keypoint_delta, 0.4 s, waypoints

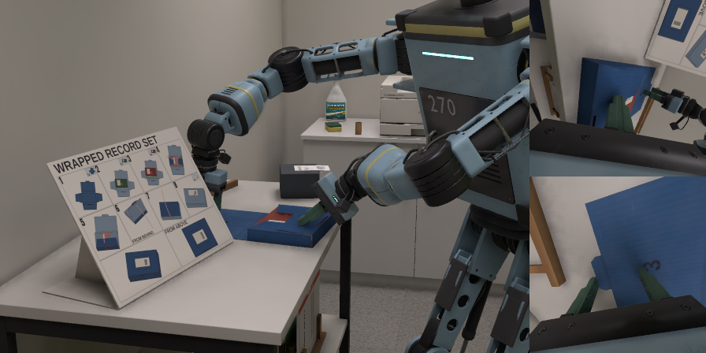R -171 543 1783, -10 99 5, 93 11 -36, 70. L 84 519 1638, -73 62 27, -58 -78 23, 0. Base. Camera 564, 0 24 97, 100 1 0

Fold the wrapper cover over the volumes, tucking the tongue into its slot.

R478507508530515488531490488 L498506500502503500502503500 B500500500
